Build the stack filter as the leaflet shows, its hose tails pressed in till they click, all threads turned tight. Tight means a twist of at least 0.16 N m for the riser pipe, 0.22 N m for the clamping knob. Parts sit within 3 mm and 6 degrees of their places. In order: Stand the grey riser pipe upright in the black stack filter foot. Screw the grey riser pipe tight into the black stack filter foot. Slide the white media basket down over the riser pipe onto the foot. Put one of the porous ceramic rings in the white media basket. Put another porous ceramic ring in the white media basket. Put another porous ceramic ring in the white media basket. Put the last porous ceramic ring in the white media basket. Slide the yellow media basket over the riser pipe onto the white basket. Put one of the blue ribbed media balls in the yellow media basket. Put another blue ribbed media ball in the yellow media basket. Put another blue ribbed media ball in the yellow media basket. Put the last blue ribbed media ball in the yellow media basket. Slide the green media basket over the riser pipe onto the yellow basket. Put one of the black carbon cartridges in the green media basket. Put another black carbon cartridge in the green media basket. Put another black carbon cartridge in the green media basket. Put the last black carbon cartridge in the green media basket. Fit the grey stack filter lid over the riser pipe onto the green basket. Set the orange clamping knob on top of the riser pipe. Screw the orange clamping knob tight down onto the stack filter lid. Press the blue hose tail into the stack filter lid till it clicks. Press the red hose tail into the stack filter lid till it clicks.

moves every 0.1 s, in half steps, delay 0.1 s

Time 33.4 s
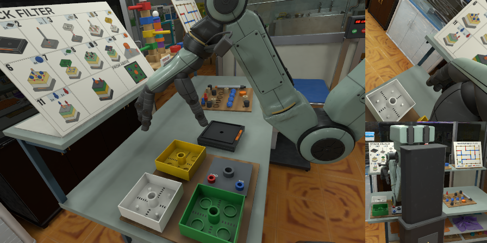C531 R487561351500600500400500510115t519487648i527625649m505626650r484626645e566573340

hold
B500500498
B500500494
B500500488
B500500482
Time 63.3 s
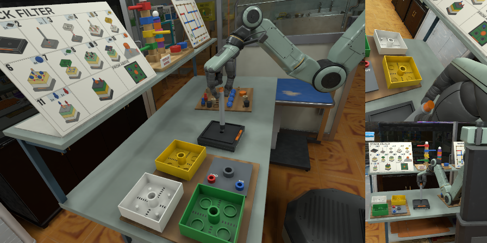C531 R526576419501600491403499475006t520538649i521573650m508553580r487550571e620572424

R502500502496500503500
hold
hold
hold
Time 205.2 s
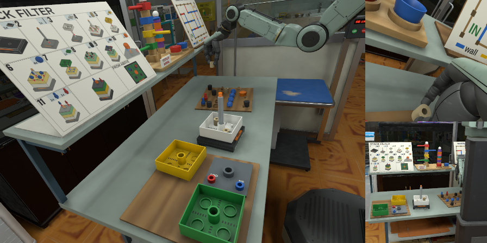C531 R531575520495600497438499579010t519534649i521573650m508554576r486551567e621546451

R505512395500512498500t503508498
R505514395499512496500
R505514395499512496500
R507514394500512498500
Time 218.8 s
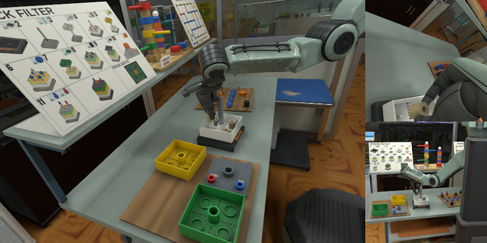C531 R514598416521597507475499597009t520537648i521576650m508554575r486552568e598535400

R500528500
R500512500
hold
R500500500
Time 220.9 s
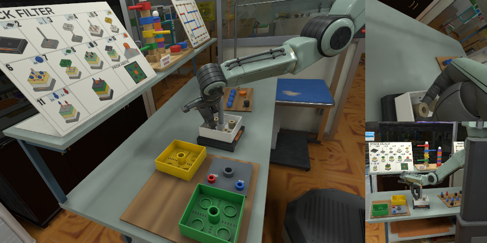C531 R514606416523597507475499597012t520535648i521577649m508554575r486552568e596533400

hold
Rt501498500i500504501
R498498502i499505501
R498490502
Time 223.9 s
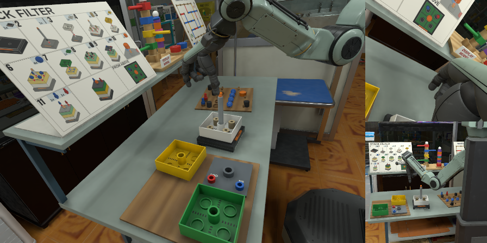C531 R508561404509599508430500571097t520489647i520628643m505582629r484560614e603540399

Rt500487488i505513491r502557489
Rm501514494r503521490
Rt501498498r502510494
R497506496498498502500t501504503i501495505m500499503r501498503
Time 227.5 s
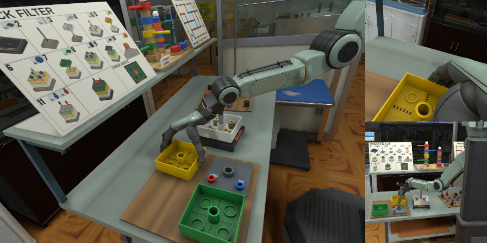C531 R485614384481593468413500550115t519479643i527632646m505632647r484634641e607544405

Rt500505503i500496502m500494503r500495503
Rt501500500i500498501m500495502r500496503
Rm500499500r500495502
Rt500510503i499492503m500498500r500493501
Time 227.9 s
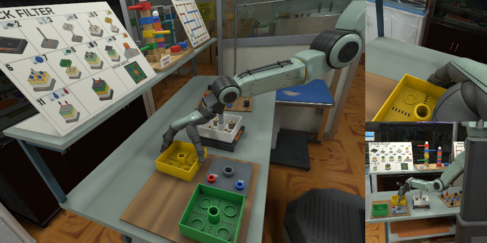C531 R485613384481593468413500550115t520478644i528629648m505626650r484629644e607544405

Rt499518505i499489504m500497500r500493501
Rt499523506i499486505m500494501r500496501
Rt499521505r500495501
Rr500495501
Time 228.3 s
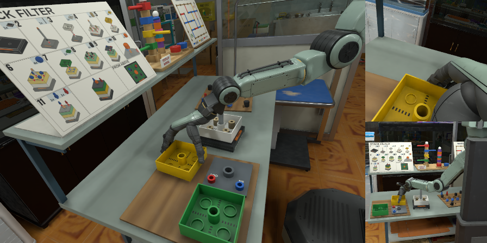C531 R485613384481593468413500550115t520481645i527629648m505626650r484626645e607544405

Rt497519504
Ri500485505
R500500502
R500484502t495518504m501492501r501494502
R500462500
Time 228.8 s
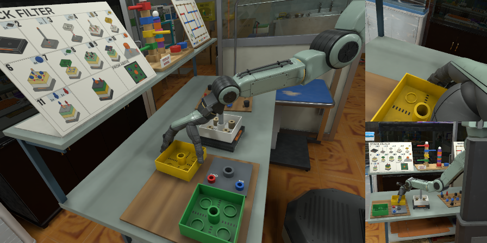C531 R485613384482593468413500550115t521482645i528630647m505627649r484627644e607544405

R498434500
R500414500m500493501r501497501
R502406500t498519504r500495501
R502408502
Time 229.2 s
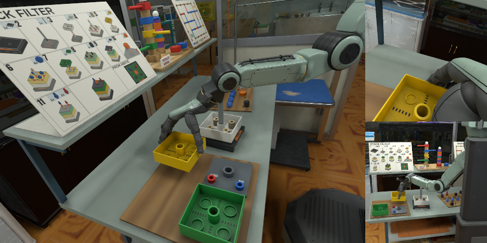C531 R485600384481593468413500550115t518481645i528628648m505626650r484626645e609546405

R508408509r500497501
R518408517r500495501
R530414528r501497501
R543420540
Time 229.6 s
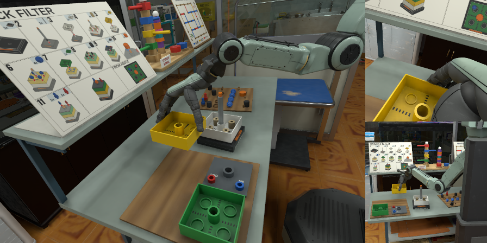C531 R488578387481593468413499550115t518481645i528629648m505627650r484627645e611547406

R556432552
R565446558
R571458565500498500500
R573466569
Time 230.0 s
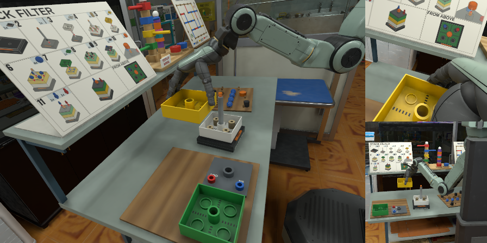C531 R499566396481593468414499550115t518481645i528629648m505627650r484627645e616551410

R573468569500498498500
R573468567
R568474564t500518504r500495501
R560482555
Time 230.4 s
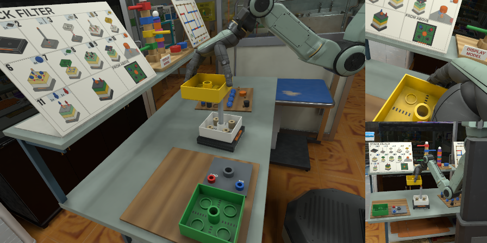C531 R515558411481593468413499549115t518481645i528629648m505627650r484627645e626556416

R543502540
R528522525
R513528512
R503524505
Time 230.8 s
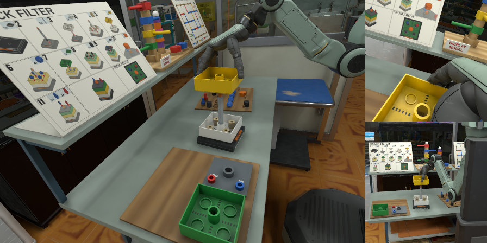C531 R525559420481593467413500549115t519481645i528629648m505627650r484627645e634559419

R500514502
hold
Rt498517504r500497501
hold
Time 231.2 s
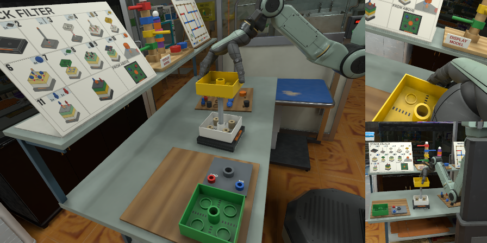C531 R525562420481593467413500549115t519481645i528629648m505627650r484627645e635560419

R500500500
R500504500
R500508500498502500500
R500510500
R500512500
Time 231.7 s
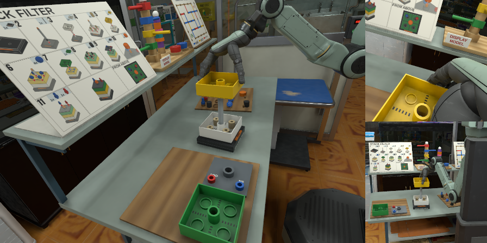C531 R525563420481593467413500550115t519481645i528629648m505627650r484627645e636560419

R500512500
R500510500
R500510500500500502500
R500510500
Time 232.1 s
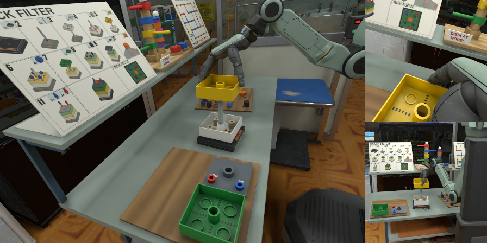C531 R525566420481592467413500550115t519481645i528629648m505627650r484627645e637560419

R502512500r500495501
R500510500
R500510500
R500510502r500494502
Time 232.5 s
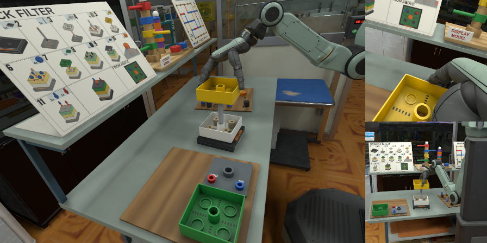C531 R525568420480592467413499550115t519481645i528628648m505626650r484627645e639561418

R500510502
R500510500
R500508500
R502504500t497516504r501495501
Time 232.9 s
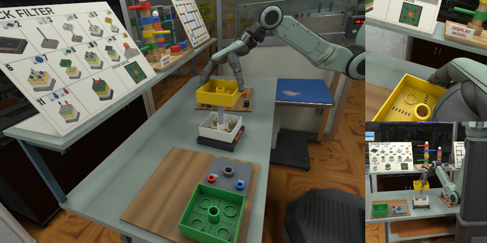C531 R525570420480592467413499550115t519481645i528628648m505626650r484626645e640561418

hold
R500500500
hold
R500506500
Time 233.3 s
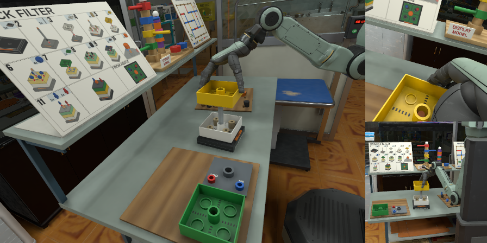C531 R525571420480592467413499550115t518480645i528628648m505626650r484626645e640561418

R502518500
R502532500500502498500
R500540500
R502544500
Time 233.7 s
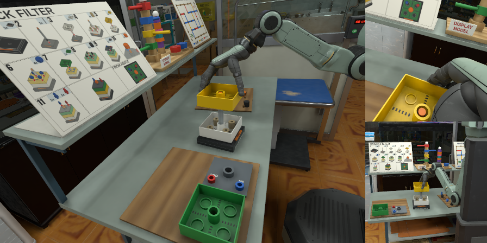C531 R525575420480592467414500550115t518480645i528628648m505626650r484626645e642562418

R502542500t499517504i499486504
R502542500
R502544500
R500544500
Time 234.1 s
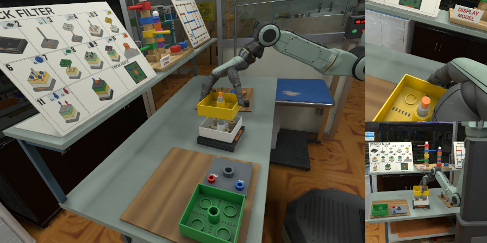C531 R525584420481592467414500551115t519480645i528628648m505626650r484626645e645563417

R500540500
R502534500500502500500
R502526500
R500520500
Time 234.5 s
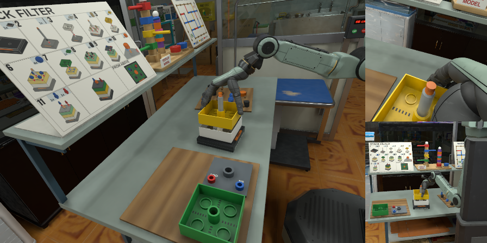C531 R525594420481592467414500551115t519481645i528628648m505626650r484626645e648563417

R500516500
R500510500
hold
hold
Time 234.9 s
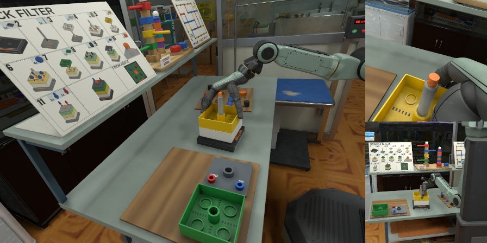C531 R525597420481592467414500551115t519481645i528628648m505626650r484626645e648563417

R500504500t499509502i499492502m500496500r500497501
Rt500501500i500499500m500499500r500499500
Rt500499500i500501500m500501500r500501500
Rt499498499
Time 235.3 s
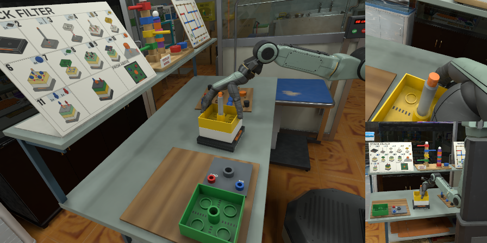C531 R525597420481592467414500551115t520480645i528629647m505627649r484627645e648563417

Ri500501499m500501499r500501500
Rt499500499m500501499r500501499
Rt499496497i500504497m500504497r500504497
Rt496493495i500508495m500508495r500509494
R500498500t500497497i500506496m500508495
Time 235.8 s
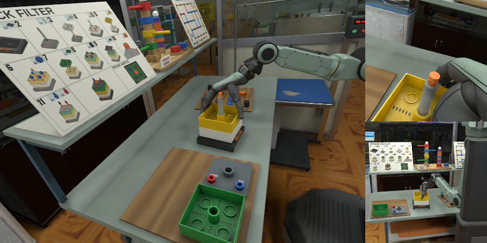C531 R525597420481592467414500551115t519477643i528631646m505629648r484629644e648563417

Rt501501500m500505497
R500492500
R500476500
R501456504502498500500i499500500
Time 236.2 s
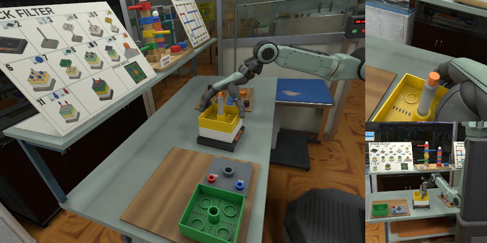C531 R525597420481592467414500551115t519475641i528637642m505637643r484637639e648563417

R502438512504498497500
R505426524505496497500
R508424537509494494500
R510424547511492494500
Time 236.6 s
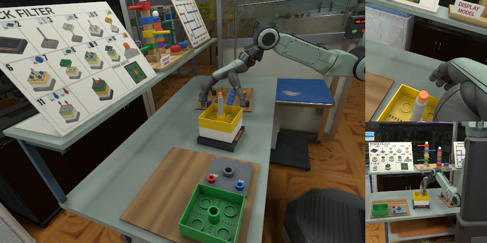C531 R526584423482593469413500550115t520475641i527637642m505637643r484637639e645563418

R511426555515490493500
R512432557515488493500
R511442551513490493500
R508456537509494494500
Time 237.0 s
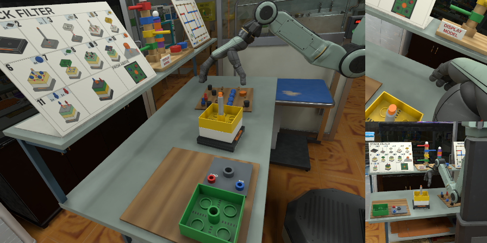C531 R529568434488597477410499544115t520475641i527637642m505637643r484637639e636560422

R505472524507496496500
R503484514
R501494506502498498500
hold
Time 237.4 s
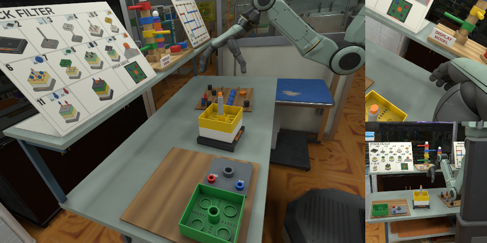C531 R530562441492598482409500541115t520475641i527637642m505637643r484637639e631558425

hold
hold
Rt500501501i499498502m500494501r500499500
Rt500504503i497495504m500467499r499477504
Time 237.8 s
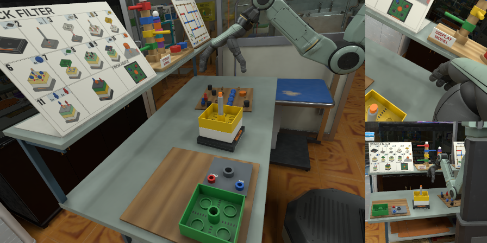C531 R530561441493598482408500540115t520475641i527637642m505637643r484637639e631558425

Rt500508505i494491505m501435481r500437493
Rt500510505i494490504m502429458r502418459
Rt500508504m502452450r503439441
Rm502480466r503474455
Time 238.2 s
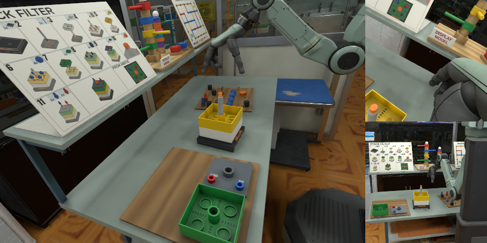C531 R530561441493598482408500540088t519485647i520626648m507558606r485552603e631558425

hold
Rm501499495r500499492
Rr500501494
Rr500501496
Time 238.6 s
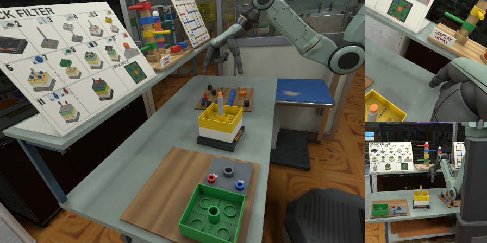C531 R530561441493598482408500540083t519487647i520626648m508553590r487548582e631558425

hold
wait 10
R504512511504496499500t500509501i499489502
R507526525508490498500t500512501i499486502
R512542540511484496500t500514501i500485501
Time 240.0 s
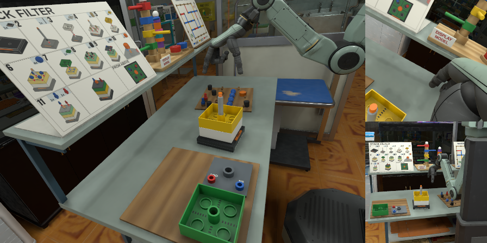C531 R531562442493598483408500539080t519489648i520623648m508553590r487549580e631558425

R517554554515480495500t500512500i500488500
R520564559517476494500t500511500i500489500
R521566563520476496500t500511500i500489500
R521564563520476498500t500511500i500489500
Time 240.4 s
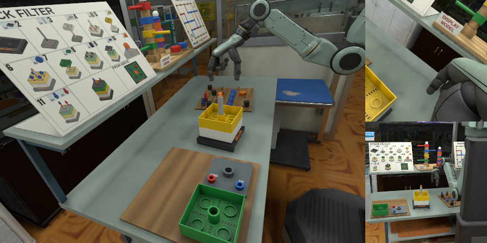C531 R534574453499600493403501525054t520505648i519605650m508553590r487549580e636559427

R523566563520476498500t500512500i500489500
R523566563520476500500t500511500i500489500
R523566563522476499500t500510500i500490500
R523566563520476500500t500509500i500496500
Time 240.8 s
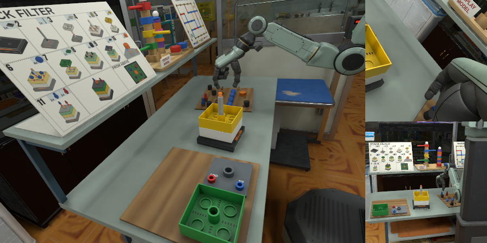C531 R539588467501600508400500506033t519519648i519591650m508553590r487549580e641561429

R521564563521476502500t500502500i500497500
R519558553519478502500t500502500i500498500
R517546541515482501500t500499500i500499500
R512530530511488502500t501506499i501494499m500500498r500500498
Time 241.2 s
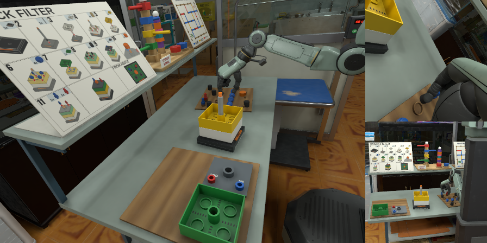C531 R545603482497597524401500486024t519526648i520585650m508553589r487549580e646562430

R508518519507494503500t500502500i500499500m499500500r500499500
R504508507t500503500i500497500r500500499
Rt500508499i501492499m500500498r500500498
Rt500500501i500499500m500500501r500500501
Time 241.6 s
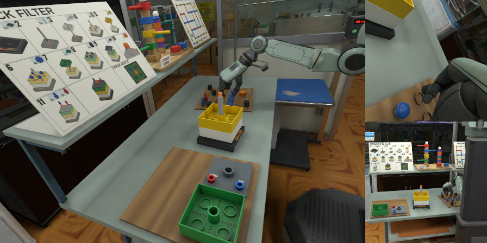C531 R546607486495596527402500482020t520529648i520583650m508553589r487548579e647562430

Rt500498501i500503501r500500501
Ri499506501
hold
hold
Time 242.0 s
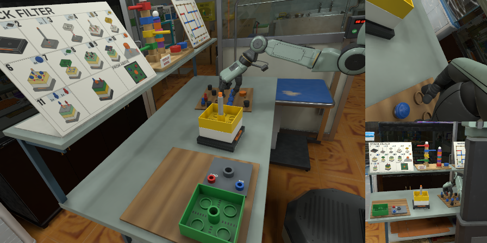C531 R546607486495596527402500482020t520529649i520583650m508553590r487548579e647562430

R500516492
R501530485
R501538487
R502538491
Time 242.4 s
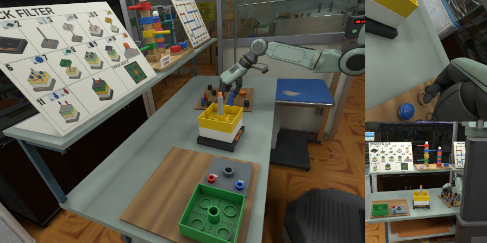C531 R546610484495596527402500482020t519529649i520584650m508553590r487548579e648562429

R501534496
R502524498
R500512500
hold
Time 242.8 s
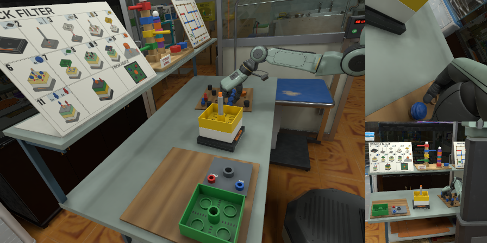C531 R546617483495596527402500482020t519529649i520584650m508553590r487548579e649562429

hold
Rt500504500i500498500
Rt500508500i500495500
hold
Rt500506500i501495500
